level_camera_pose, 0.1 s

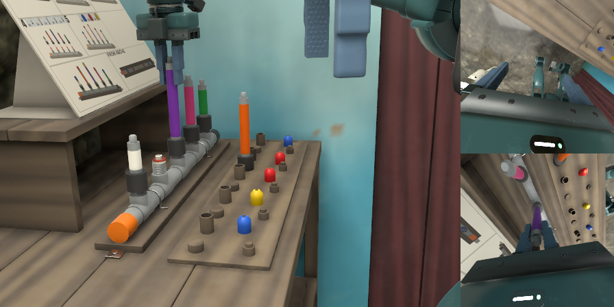R -118 146 982, 0 100 0, 90 0 -43, 20. L 77 43 407, 0 100 0, -2 0 100, 110. Base. Camera 365, -1 29 96, 100 4 0
R470536495500600500590500457020 L519511352500600500498500600110 B500500500

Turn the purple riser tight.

R470536495500600500590500456036
